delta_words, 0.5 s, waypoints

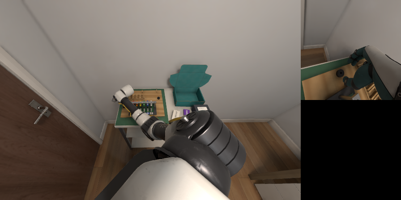R -239 673 550, 0 100 -1, -70 1 71, 40, tips 15 20 124, 23 74 125, 6 74 126, -10 40 66, -21 39 59. Base. Head -47 49. Camera 753, 0 76 65, 100 0 0

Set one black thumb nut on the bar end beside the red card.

R down 16 tipaway 0 open 1t500500500i500500501m500500500r500499500l500500500 B499500500
